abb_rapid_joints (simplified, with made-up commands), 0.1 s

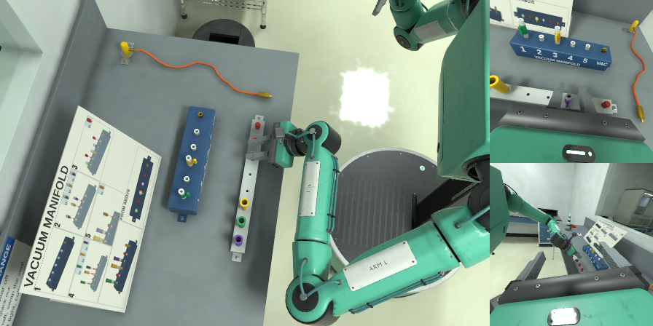R joints 8 24 33 139 -67 88 -45, 370 -246 334, 28 96 -7, 91 -24 33, 110. L joints 59 31 -88 122 7 -91 -92, 563 72 76, 80 0 -60, 1 -100 0, 30. Torso joints 621. Base. Camera 505 548 1217, 6 -36 -93, -99 -16 0
T_ROB_R: MoveAbsJ [7.5,23.8,33.4,138.9,-66.5,88.3,-44.8], v10, fine, tool0;
T_ROB_R: g_MoveTo 110.0;
T_ROB_L: MoveAbsJ [58.9,31.4,-87.7,121.7,6.8,-90.8,-91.5], v10, fine, tool0;
T_ROB_L: g_MoveTo 30.1;
Set_torso [620.7];
Set_base [0.0,0.0,0.0];

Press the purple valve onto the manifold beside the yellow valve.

Set_base [-0.1,0.0,0.0];
